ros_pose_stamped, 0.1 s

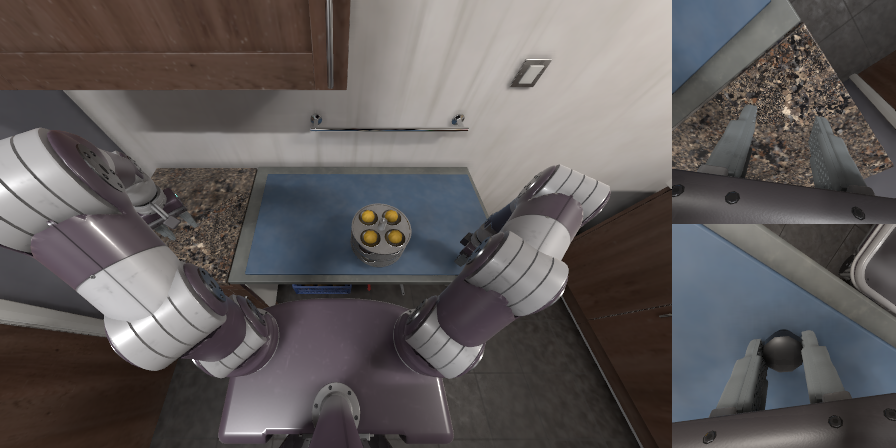R 342 -457 912, 0 0 -100, -67 74 0, 34. L 333 426 1134, 6 5 -100, -67 74 0, 50. Base. Head 0 57. Camera 12 -1 1659, 54 0 -84, 0 -100 0
right_pose: {position: {x: 0.3418, y: -0.4566, z: 0.9116}, orientation: {x: 0.358, y: -0.934, z: 0.000, w: 0.000}}
right_gripper: {position: 0.0336}
left_pose: {position: {x: 0.3328, y: 0.4259, z: 1.1335}, orientation: {x: -0.357, y: 0.933, z: 0.013, w: 0.040}}
left_gripper: {position: 0.0495}
base: {forward: 0.0000, left: 0.0000, turn_left: 0.000}
head: {pan: 0.002, tilt: 1.002}

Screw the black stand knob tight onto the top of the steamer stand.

right_pose: {position: {x: 0.3413, y: -0.4499, z: 0.9407}, orientation: {x: 0.370, y: -0.929, z: 0.001, w: 0.000}}
right_gripper: {position: 0.0237}
left_pose: {position: {x: 0.3329, y: 0.4258, z: 1.1336}, orientation: {x: -0.357, y: 0.933, z: 0.013, w: 0.040}}
head: {pan: 0.005, tilt: 1.002}
